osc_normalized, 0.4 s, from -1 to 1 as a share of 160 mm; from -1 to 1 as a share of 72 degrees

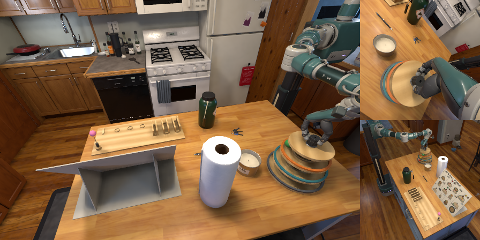R 545 -486 206, 22 6 -97, -96 -18 -23, 27, tips 15 23 124, 24 64 125, 6 66 125, -10 43 56, -22 42 51. Base. Camera 869 -1038 667, -76 12 -64, 19 98 -4

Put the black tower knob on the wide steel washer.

[0.000, 0.000, 0.000, 0.000, 0.000, 0.000, 0.39, -0.024, -0.107, 0.025, 0.016, 0.042, 0.007, 0.001, 0.053, 0.013, 0.000, 0.000, 0.000, 0.000, 0.000, 0.000, 0.000, 0.000, 0.000]
